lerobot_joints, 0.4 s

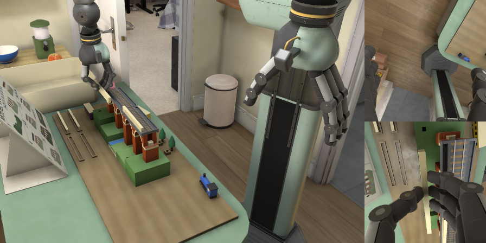R joints 101 72 -117 106 -75 1 -37, 430 -431 217, -6 3 -100, -94 34 6, 2, tips 0 -10 145, 23 10 146, 0 10 147, -23 10 146. L joints 133 32 -131 95 -72 34 -126, 562 253 444, 0 0 -100, 0 -100 0, 126, tips 0 76 145, 23 -74 147, 0 -74 147, -23 -74 147. Torso joints 886. Base. Camera 1055 432 729, -66 -54 -53, -65 76 2
{"right_j1.pos": 100.9, "right_j2.pos": 72.4, "right_j3.pos": -117.1, "right_j4.pos": 106.4, "right_j5.pos": -74.9, "right_j6.pos": 1.5, "right_j7.pos": -37.0, "right_grip.pos": 1, "right_thumb_x.pos": 0.0, "right_thumb_y.pos": -9.9, "right_thumb_z.pos": 144.5, "right_index_x.pos": 23.0, "right_index_y.pos": 9.9, "right_index_z.pos": 146.3, "right_middle_x.pos": 0.0, "right_middle_y.pos": 9.6, "right_middle_z.pos": 147.1, "right_ring_x.pos": -23.0, "right_ring_y.pos": 10.0, "right_ring_z.pos": 146.2, "left_j1.pos": 133.4, "left_j2.pos": 32.4, "left_j3.pos": -131.5, "left_j4.pos": 94.7, "left_j5.pos": -72.3, "left_j6.pos": 34.1, "left_j7.pos": -125.7, "left_grip.pos": 100, "left_thumb_x.pos": 0.0, "left_thumb_y.pos": 75.7, "left_thumb_z.pos": 144.9, "left_index_x.pos": 23.0, "left_index_y.pos": -74.1, "left_index_z.pos": 146.5, "left_middle_x.pos": 0.0, "left_middle_y.pos": -74.1, "left_middle_z.pos": 146.5, "left_ring_x.pos": -23.0, "left_ring_y.pos": -74.1, "left_ring_z.pos": 146.5, "t1.pos": 886.1, "forward.pos": 0.0, "left.pos": 0.0, "turn_left.pos": 0.0}

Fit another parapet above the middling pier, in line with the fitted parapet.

{"right_j1.pos": 98.6, "right_j2.pos": 76.1, "right_j3.pos": -117.3, "right_j4.pos": 113.5, "right_j5.pos": -73.5, "right_j6.pos": -2.3, "right_j7.pos": -34.0, "right_grip.pos": 0, "right_thumb_x.pos": 0.0, "right_thumb_y.pos": 9.9, "right_thumb_z.pos": 134.2, "right_index_x.pos": 23.0, "right_index_y.pos": 0.1, "right_index_z.pos": 142.6, "right_middle_x.pos": 0.0, "right_middle_y.pos": -3.3, "right_middle_z.pos": 142.0, "right_ring_x.pos": -23.0, "right_ring_y.pos": 0.2, "right_ring_z.pos": 142.5, "left_j1.pos": 133.3, "left_j2.pos": 32.3, "left_j3.pos": -131.5, "left_j4.pos": 94.5, "left_j5.pos": -72.2, "left_j6.pos": 34.1, "left_j7.pos": -125.7, "left_grip.pos": 100, "left_thumb_x.pos": 0.0, "left_thumb_y.pos": 75.8, "left_thumb_z.pos": 144.9, "left_index_x.pos": 23.0, "left_index_y.pos": -74.1, "left_index_z.pos": 146.5, "left_middle_x.pos": 0.0, "left_middle_y.pos": -74.1, "left_middle_z.pos": 146.5, "left_ring_x.pos": -23.0, "left_ring_y.pos": -74.1, "left_ring_z.pos": 146.5, "t1.pos": 886.2, "forward.pos": 0.2, "left.pos": -0.1, "turn_left.pos": 0.0}
